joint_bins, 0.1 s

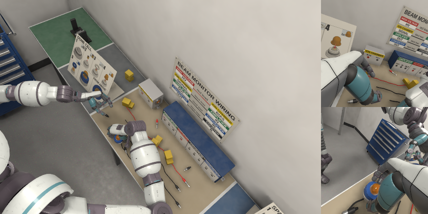R joints 48 49 -54 112 86 -70 -49, 510 -116 925, 0 0 -100, -10 99 0, 61, tips 21 17 153, 34 99 155, 9 99 154. L joints 50 54 -60 120 48 -34 79, 590 27 1029, -5 -78 -63, -100 7 0, 29, tips 21 -24 153, 22 -92 155, 9 -54 92. Torso joints 559. Camera 116 -538 2293, 46 21 -86, 53 -85 8

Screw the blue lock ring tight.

135 121 123 117 139 107 94 132 128 128 128 128 128 128 128 128 128 128 128 128 128 128 128 128 64 128 128 128 128 128 128 128 128 128 128
